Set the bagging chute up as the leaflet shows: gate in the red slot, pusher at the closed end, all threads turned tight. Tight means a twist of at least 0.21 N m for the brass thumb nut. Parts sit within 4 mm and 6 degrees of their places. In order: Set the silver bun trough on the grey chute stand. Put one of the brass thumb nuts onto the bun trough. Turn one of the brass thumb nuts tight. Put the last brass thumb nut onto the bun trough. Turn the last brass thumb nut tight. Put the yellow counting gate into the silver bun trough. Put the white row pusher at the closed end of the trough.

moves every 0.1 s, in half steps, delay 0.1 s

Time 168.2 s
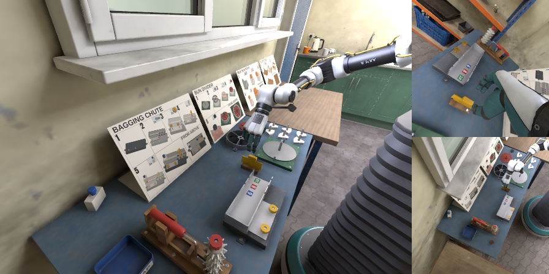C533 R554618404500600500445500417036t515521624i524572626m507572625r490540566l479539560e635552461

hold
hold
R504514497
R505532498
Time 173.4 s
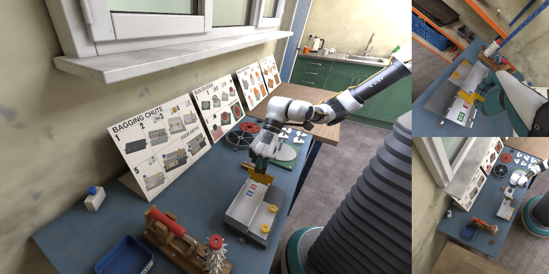C533 R553618370500600501443500418010t515533624i524558625m506558625r490542556l478541551e636584423

R503516499
R501510498
R501506498
hold
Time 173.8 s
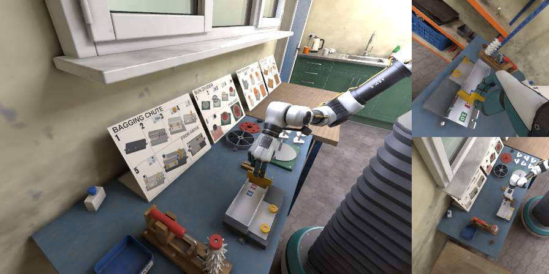C533 R552622370500600500443500418010t515533624i524558625m506558625r490542556l478541551e637585422

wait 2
R503498499
hold
R503506499
R501512498
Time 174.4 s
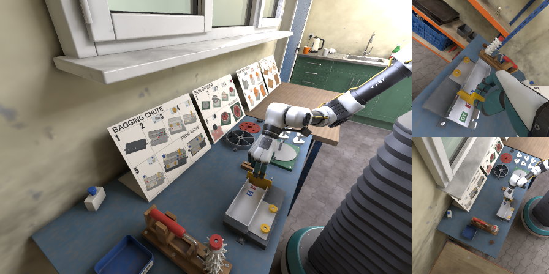C533 R552623370499600500443500418010t515533624i524558625m506558625r490542556l478541551e637585422

R502514497
R501510498
hold
hold
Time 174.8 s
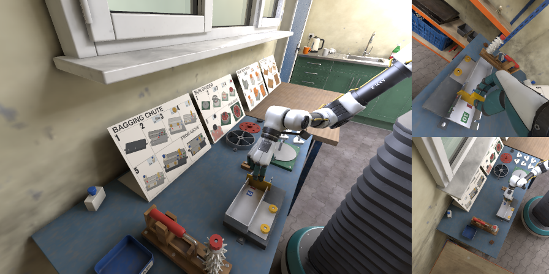C533 R552626370499600500443500418009t515533624i524558625m506558625r490542556l478541551e638586421

Rt501508498i499495499m500495498r500501500l500501500
Rt500503499i500498499m500498499l500501500
Rt500499500i500501500m500501500r500499500l500499500
Rt500497500i500504500m500503500r500499500l500499500
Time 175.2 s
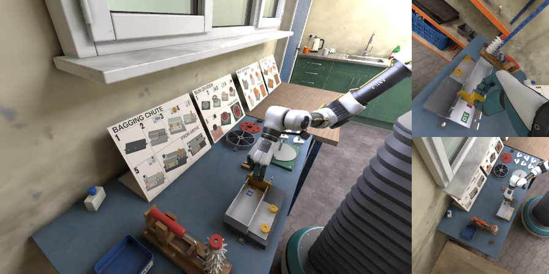C533 R552626370499600500443499418010t515533624i524558625m507558625r490542556l478542551e638586421

Rt500496500i500505500m500505500
Rt500484500i500517500m500518500r500500503l501500501
Rt500488500i500514500m500515500r500499504l501499505
Rr500499507
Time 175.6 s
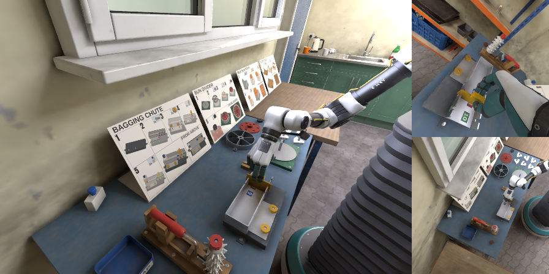C533 R552626370500600500443500418025t515526624i524566626m507566626r490541557l478541551e638586421

Rt500499500m500502500l500499503
Rr500499503l500500502
R503494499r500500502
R503474499r500500502l501500502
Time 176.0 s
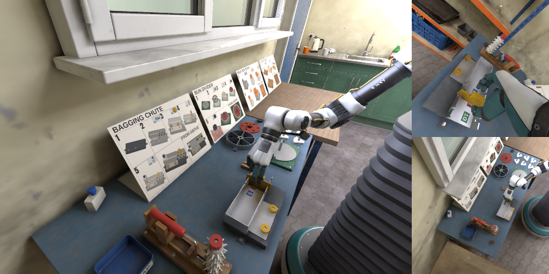C533 R552626370499600500443500418042t515518624i524575625m507576625r490540563l478540556e638586421

R502452501500502500500
R498438512497514501500r500500502l500500502
R493438528495528502500r500500501l500500501
R491454550492546502500
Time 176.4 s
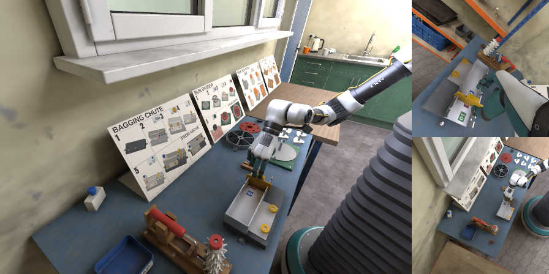C533 R552618371499600499440499420042t515518624i524575625m507576626r490540566l479539559e637584425

R486470561489558503500
R486480566489562503500
R485482567489564503500
R486484566489564503500
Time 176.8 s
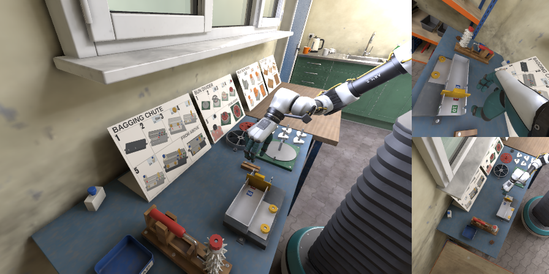C533 R549611385495600493412492454042t515518624i524575625m507576626r490540566l478540559e641577442

R485484565489564503500
R485484565489564503500
R486484566489564503500
R486484566489564503500
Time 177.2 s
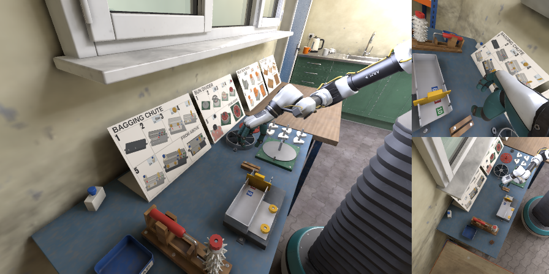C533 R545608397489599488401489494042t515518624i524575625m507576626r490540566l478540559e643573448

R485484565489564503500
R485482565489566503500
R485482563489566503500
R485484563489564503500
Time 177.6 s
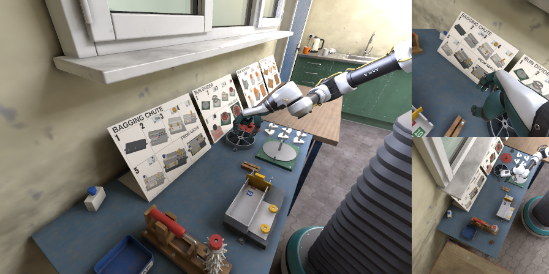C533 R541605413480597487412488546042t515518624i524575625m507576626r490540566l478540559e641569451

R485484563489564503500
R485482565491564504500
R485482565491564504500
R484484562489564503500
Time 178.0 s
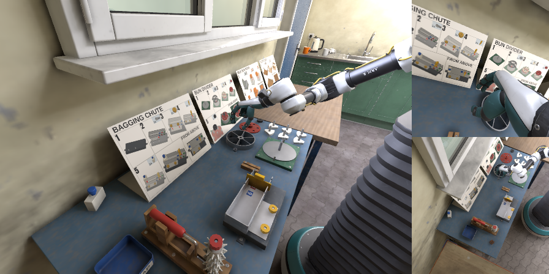C533 R537601427472595490443491582042t515518624i524575625m507576626r490540566l478540559e636569448

R485484560490564501500
R488484555490558501500
R490486547492550502500
R495490529495530502500
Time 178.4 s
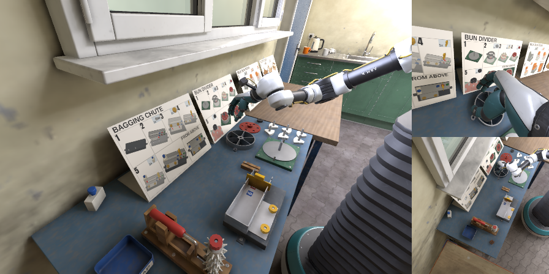C533 R534599439467594495479498598042t515518624i524575625m507576626r490540566l478540559e631569444

R500494509
R502496501500502500500
hold
hold
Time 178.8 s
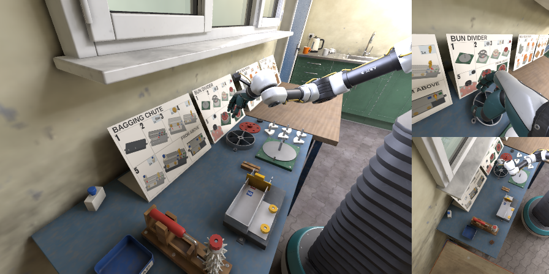C533 R533598443466594497492500600042t515518624i524575625m507576626r490540566l478540559e628568442

B502501500
B506501500
R500496496 B510502501
B514504502
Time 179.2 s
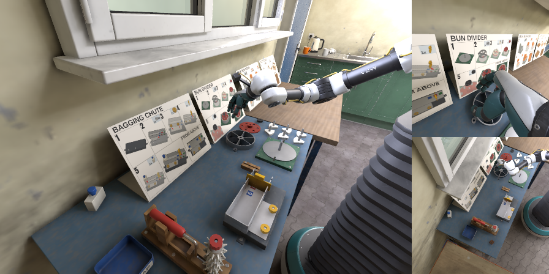C533 R533598443466594497493500600042t515518624i524575625m507576626r490540566l478540559e627569441

B518505502
B522505502
B526506502
B530507502
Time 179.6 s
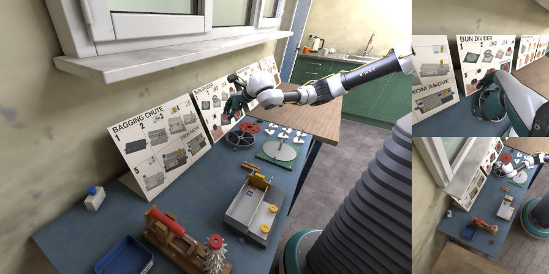C533 R525598435466594497492500600042t515518624i524575625m507576626r490540566l478540559e619569433

B534508503
B536509503
B539510503
B542511504
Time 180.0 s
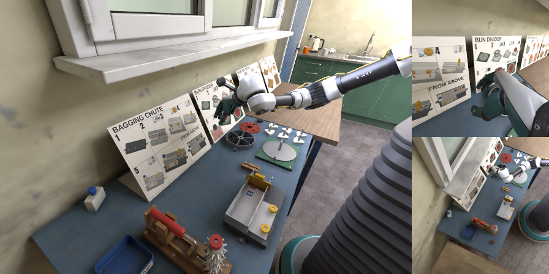C533 R515598424466594497491500600042t515518624i524575625m507576626r490540566l478540559e610569424

B544511504
B547511504
B549512504
B550513505
